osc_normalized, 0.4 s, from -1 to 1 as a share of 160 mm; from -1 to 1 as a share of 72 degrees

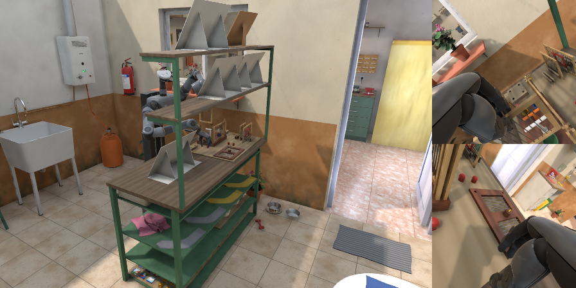R 590 -123 995, 0 -1 -100, 84 55 0, 37, tips 17 20 124, 26 73 125, 6 73 125, -13 40 67. L 479 60 1272, 0 7 -100, 5 -100 -7, 0, tips 16 -38 123, 24 -54 124, 6 -54 124, -14 -43 57. Base. Camera 1816 -1952 1857, -49 80 -36, 85 52 0

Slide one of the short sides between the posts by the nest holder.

[0.000, 0.000, 0.000, 0.000, 0.000, 0.000, 0.24, 0.000, 0.000, 0.000, 0.000, 0.000, 0.000, 0.000, 0.000, 0.000, 0.000, 0.000, 0.000, 0.009, -0.005, -0.062, 0.007, -0.012, -0.007, 0.99, 0.000, 0.000, 0.000, 0.000, 0.000, 0.000, 0.000, 0.000, 0.000, 0.000, 0.000, 0.000, 0.000, 0.000, 0.000]
